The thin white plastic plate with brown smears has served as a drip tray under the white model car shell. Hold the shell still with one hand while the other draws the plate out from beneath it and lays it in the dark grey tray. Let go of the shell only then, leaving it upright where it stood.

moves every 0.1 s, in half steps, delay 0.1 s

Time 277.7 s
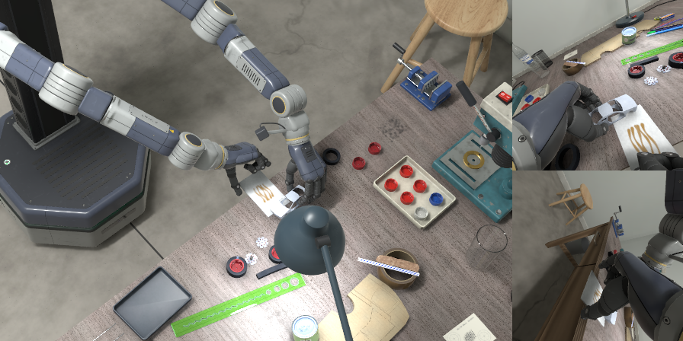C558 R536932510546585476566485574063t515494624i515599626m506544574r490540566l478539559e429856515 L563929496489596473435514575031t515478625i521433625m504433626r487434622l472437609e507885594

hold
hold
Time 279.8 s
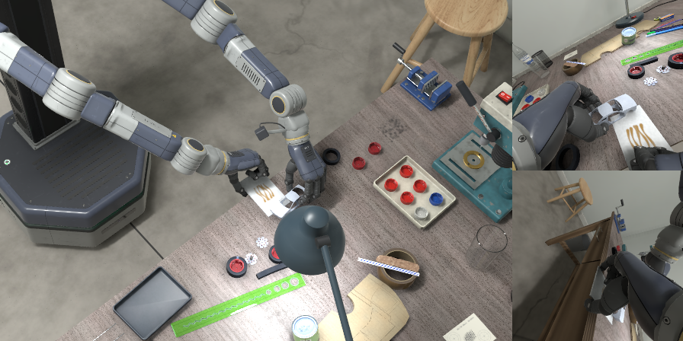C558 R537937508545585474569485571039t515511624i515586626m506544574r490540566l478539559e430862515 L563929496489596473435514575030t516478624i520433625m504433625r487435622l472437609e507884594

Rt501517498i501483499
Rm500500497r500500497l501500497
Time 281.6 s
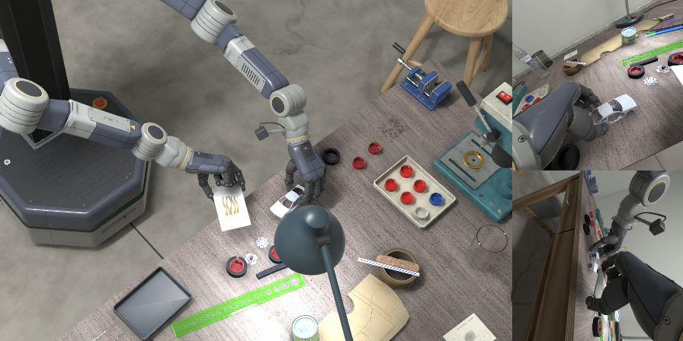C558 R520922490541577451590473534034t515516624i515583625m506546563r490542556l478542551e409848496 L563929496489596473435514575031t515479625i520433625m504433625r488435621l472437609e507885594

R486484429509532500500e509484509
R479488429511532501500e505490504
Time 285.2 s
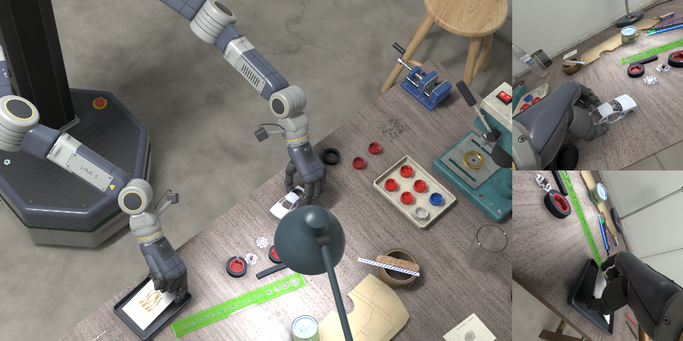C558 R487930431486592463578488439034t515516624i515583625m506546563r490542556l478542551e404858492 L563930496489596473435514575031t515479625i520433625m504433625r488435621l472437609e507885594

Rt501511499i501487499r500501500
Rt500504500i500495500
R497500501t500499500i500501500r500499500
Rt500498500i500502500r500499500
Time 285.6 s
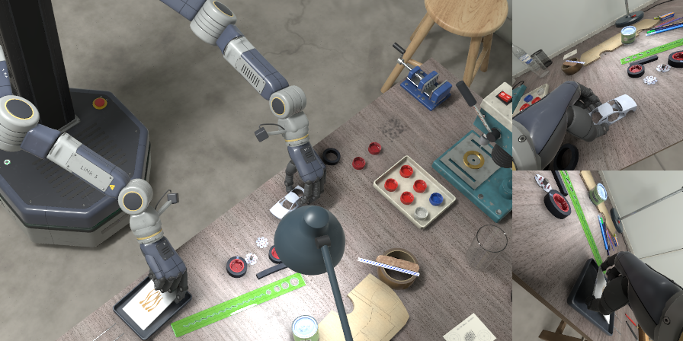C558 R487930431486592463578488439035t515515624i515585625m506546563r490543556l478542551e404858492 L563930496489596473435514575031t515479625i520433625m504433625r488435621l472437609e507885594

Rt500497500i500502500
Rt500496500i500503500
Rt500490500i500506500m500499505r500500503l501498502
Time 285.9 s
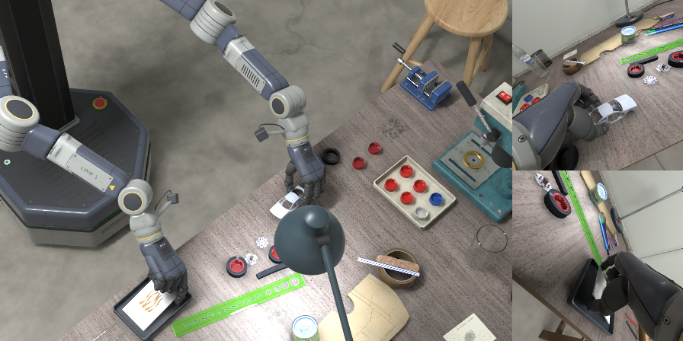C558 R487930431486592463578488439039t515513624i515587625m506546563r490542556l478542550e404858492 L563930496489596473435514575031t515479625i520433625m504433625r488435621l472437609e507885594

Rt500489500i500504500m500498507r500499503l500498505
R498498504501500498500t500490500m500498507r500499507l500499504
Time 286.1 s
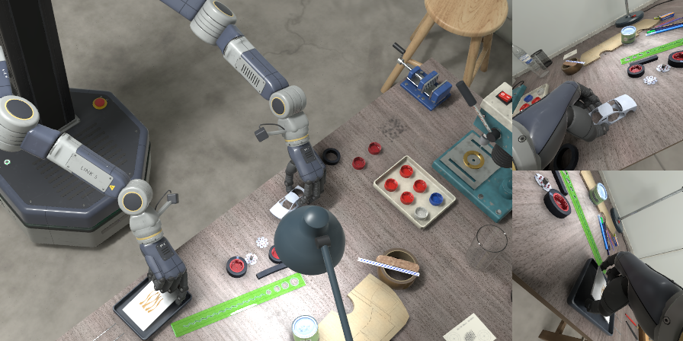C558 R487930431486592463578488439044t515509624i515590625m506545564r490542557l478541551e404858492 L563930496489596473435514575031t515478625i520433625m504433625r488435621l472437609e507885594

Ri500499500m500500506l500499506
Ri500498500m500500504r500500504
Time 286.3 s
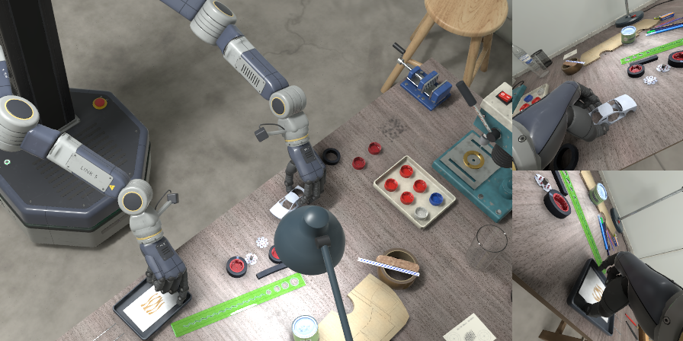C558 R487930431486592464578488439051t514502624i515592625m506543569r490541560l478540555e404858492 L563930496489596473435514575031t515478625i520433625m504433625r488435621l472437609e507885594

Rt501498500m500500503r500500502
Rt501499500r500500502l501500502
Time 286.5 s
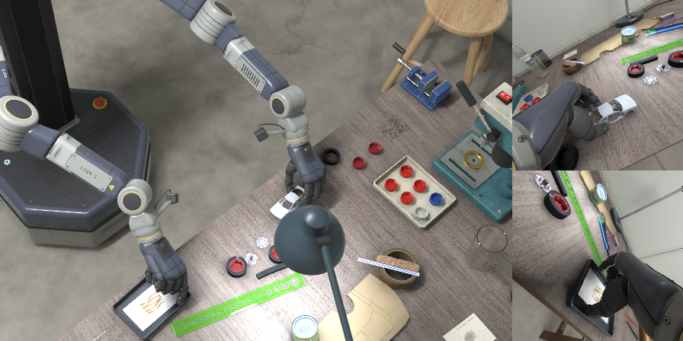C558 R487930431486592464578488439052t514500624i515591625m506544573r490540564l478539558e404858492 L563930496489596473435514575031t515478625i520433625m504433625r488435621l472437609e507885594

Rt501500501 Li500507499m501504499r499502499
Rt502501501
R497498501t502502501 Lt500488498i500506499m500503499
R499492502 Lt500496499i500502499m500501499r501501500
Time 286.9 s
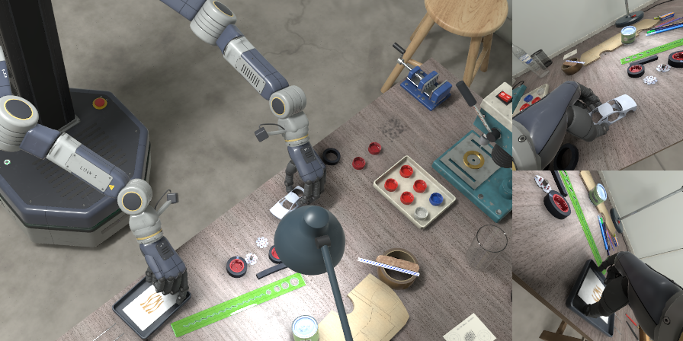C558 R487930431486592464578488439051t514500625i515590625m506543574r490541566l479539560e404858492 L563930496489596473435514575031t515478625i521432626m504433625r487435621l472437609e507885594

R498482504t501502500 Lt500501500i500500499m499500500r501500500l500499500
R497466512 Lt500502500i500498500m500498500r501498500l500497500
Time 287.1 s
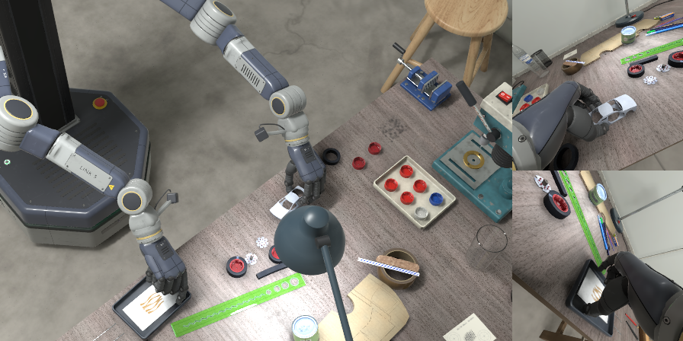C558 R487929431486592464578488439050t516501625i515590625m506543574r490541566l479539560e404858492 L563930496489596473435514575031t516479625i521432626m504433625r487434621l472437609e507885594

R493452519t499501499e490466497 L496496505t500503500i500497500m500497500r500496500l500496500
R486446529e483450498 L496482507t500504500i500496500m500496500r500495500l500495500
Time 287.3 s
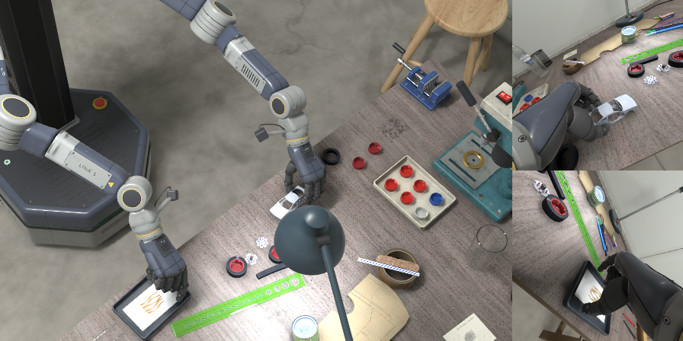C558 R487926432486592464578488439049t516503625i515590625m506543574r490541566l479539560e402855491 L563930496489596473435514575034t516480625i521431625m504432625r488434621l472436609e507885594

R479446539 L499460511t500510500i500488500m500488500r500488500l500483500
R471450546 L494436526t500516500i500481500m500481500r500481500l498476499
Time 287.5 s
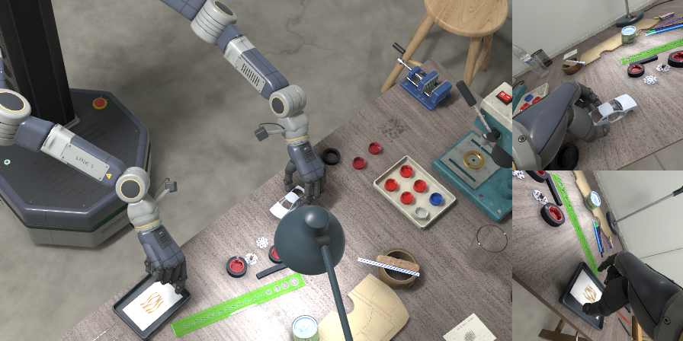C558 R486920435486592463578487439049t515503624i515590625m506543574r490541566l479539560e400849491 L563929497489596473435514575038t516482625i521429625m504429625r488431621l472433609e507885595

R466456550 L488424543t500516500i500481500m500483500r500483501l500479498
R465464552 L481426557m500487500r500485500l502490498e526498564
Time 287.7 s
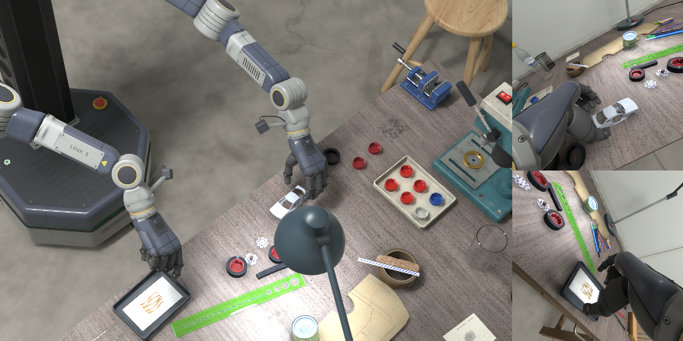C558 R483915440486592463578487439049t515503624i515590625m506543574r490541566l479539560e396843490 L563922499489596473435514575057t516491625i521418626m504419626r488420622l471418610e509885599

R467470549e467480495 L477438560l502497499
R475478537 L481458548l501498499
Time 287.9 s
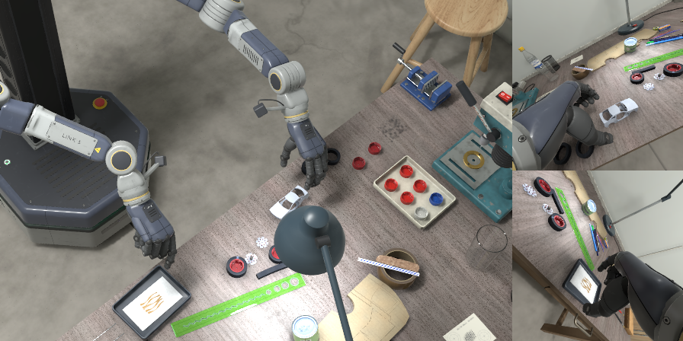C558 R479910446487592463578487439049t515503624i515590625m506543574r490541566l479539560e392837490 L561914505489596473435514575077t516500625i521407626m504409626r488410622l472408608e512885606

R482488522 L487476531i500499500
L493488514
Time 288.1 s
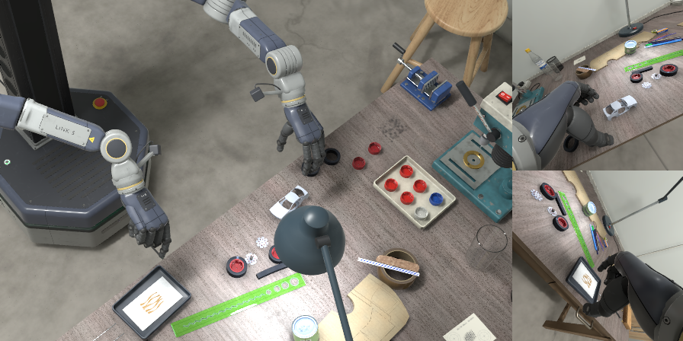C558 R476907451487592463578487439049t515503624i515590625m506543574r490541566l479539560e387835490 L559908512489596473435514575080t515501625i521406626m504406626r488405622l473407607e514886613

R496500503
L497498501
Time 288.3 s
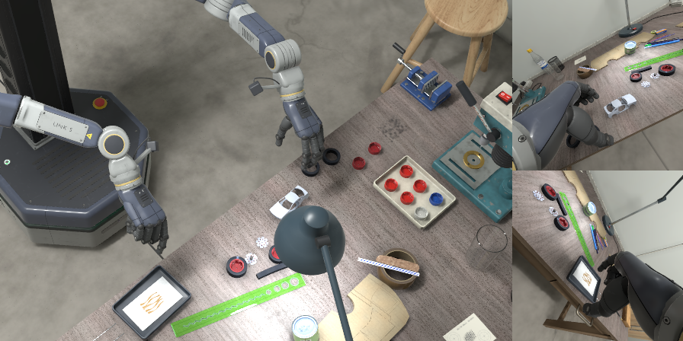C558 R475907451486592463578487439049t515503624i515590625m506543574r490541566l479539560e387835490 L558907513489596473435514575080t515501625i521406626m504406626r488405622l473406607e514886614

hold
hold
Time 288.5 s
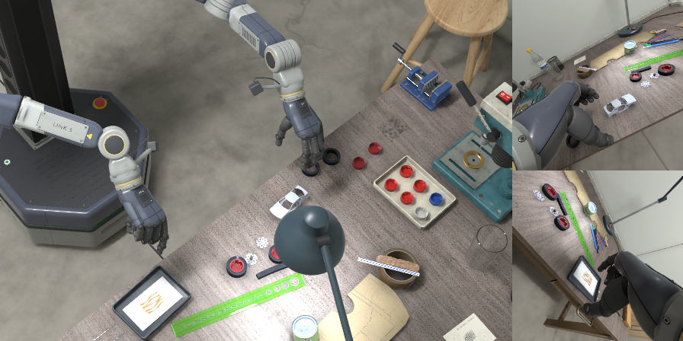C558 R475908451486592464578488439049t515503624i515590625m506543574r490541566l479539560e387835490 L558907513489596473435514575080t515501625i521406626m504406626r488405622l473406607e514886614

R499498502
hold
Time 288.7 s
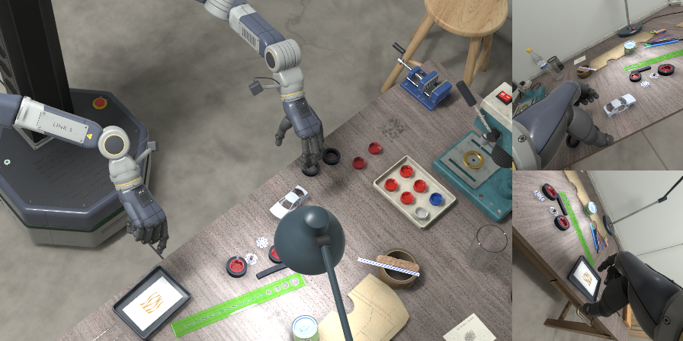C558 R475907451486592464578488439049t515503624i515590625m506543574r490541566l479539560e387835490 L558907513489596473435514575080t515501625i521406626m504406626r488405622l473406607e514886614

hold
hold
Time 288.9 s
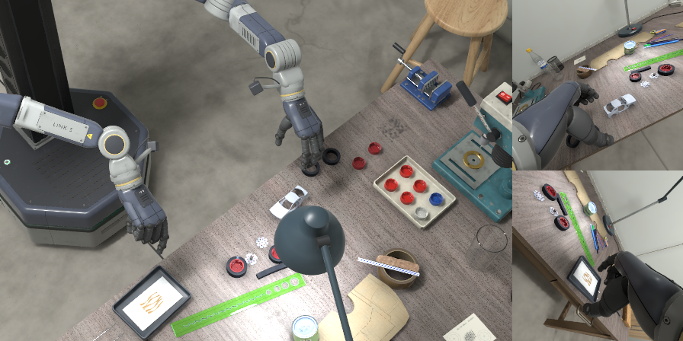C558 R475907451486592464578488439049t515503624i515590625m506543574r490541566l479539560e387835490 L558907513489596473435514575080t515501625i521406626m504406626r488405622l473406607e514886614

hold
hold
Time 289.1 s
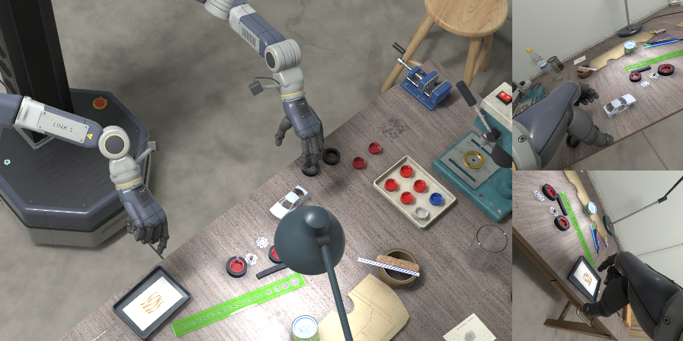C558 R475907451486592464578488439049t515503624i515590625m506543574r490541566l479539560e387835490 L558907513489596473435514575080t515501625i521406626m504406626r488405622l473406607e514886614

done
